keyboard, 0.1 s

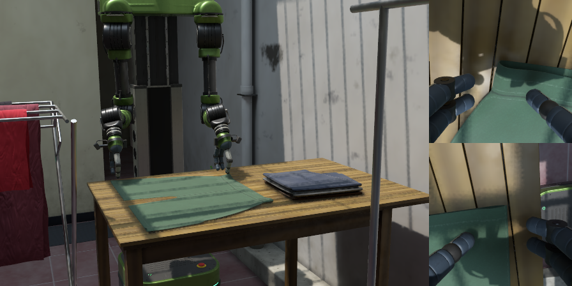R -407 485 1980, 0 100 0, -32 0 95, 53, tips 0 -36 145, 12 34 146, -12 34 146. L 33 485 2026, 0 100 0, 41 0 -91, 52, tips 0 35 145, 12 -34 147, -12 -34 147. Base. Camera 1328, 0 18 98, 100 1 0

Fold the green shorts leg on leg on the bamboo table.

R> a1 f5 L> a1 f5
